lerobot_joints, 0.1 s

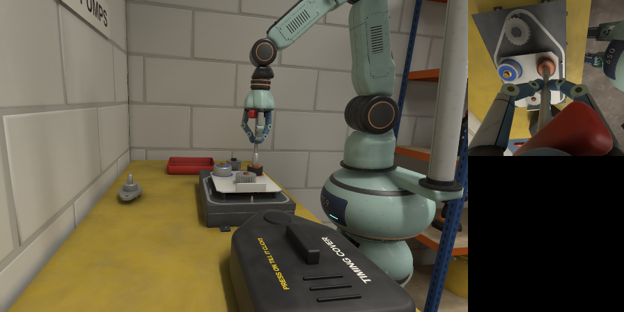R joints 7 0 128 1 46 -151, 332 -41 1048, 0 0 -100, -80 60 0, 6, tips 0 -12 146, 9 5 145, -10 5 145. Torso joints 296. Base. Camera 555 743 1161, -19 -96 -21, -98 18 5
{"j1.pos": 7.0, "j2.pos": -0.2, "j3.pos": 127.7, "j4.pos": 1.1, "j5.pos": 46.1, "j6.pos": -151.0, "grip.pos": 4, "thumb_x.pos": 0.0, "thumb_y.pos": -11.6, "thumb_z.pos": 145.8, "index_x.pos": 8.6, "index_y.pos": 5.4, "index_z.pos": 145.5, "middle_x.pos": -9.9, "middle_y.pos": 5.3, "middle_z.pos": 145.2, "t1.pos": 295.6, "forward.pos": 0.0, "left.pos": 0.0, "turn_left.pos": 0.0}

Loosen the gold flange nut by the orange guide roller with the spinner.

{"j1.pos": 7.1, "j2.pos": -0.8, "j3.pos": 127.6, "j4.pos": 1.5, "j5.pos": 46.4, "j6.pos": -163.4, "grip.pos": 3, "thumb_x.pos": 0.0, "thumb_y.pos": 6.0, "thumb_z.pos": 135.7, "index_x.pos": -9.0, "index_y.pos": -6.6, "index_z.pos": 132.3, "middle_x.pos": 10.0, "middle_y.pos": -8.1, "middle_z.pos": 130.1, "t1.pos": 295.7, "forward.pos": 0.1, "left.pos": 0.0, "turn_left.pos": 0.0}
